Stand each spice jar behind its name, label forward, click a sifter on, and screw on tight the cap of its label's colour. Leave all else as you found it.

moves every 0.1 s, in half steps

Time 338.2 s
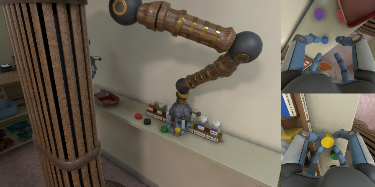C523 R558663495500600499400500493050t500467679i537500679m500537679r463500679e589529419 L388626643500600500577500436075t500547679i547500679m500453679r453500679e314563569

Rt500505500i496500500m500496500r504500500
Rt500505500i496500500m500496500r504500500
Rt500502500i496500500m500495500r505500500
Rt500499500i496500500m500501500r499500500
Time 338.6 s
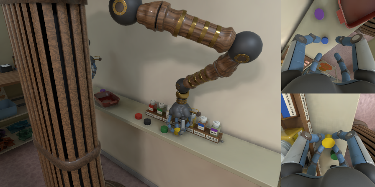C523 R558663495500600499400500493044t500471679i532500679m500534679r467500679e589529419 L388626643500600500577500436075t500547679i547500679m500453679r453500679e314563569

Ri495500500m500501499
Rt500500499i495500500
Rt500502499i499500499m500498499r502500499
Rt500507497i493500496m500490497r511500496
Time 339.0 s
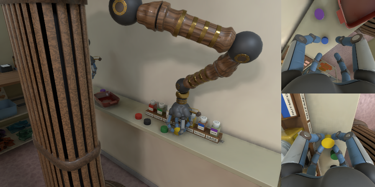C523 R558663495500600499400500493045t500470679i529500679m500535679r465500679e589528419 L388626643500600500577500436075t500547679i547500679m500453679r453500679e314563569

Rt500512494i485500492m500482493r518500492
Rt500515493i481500490m500479491r521500491
hold
hold
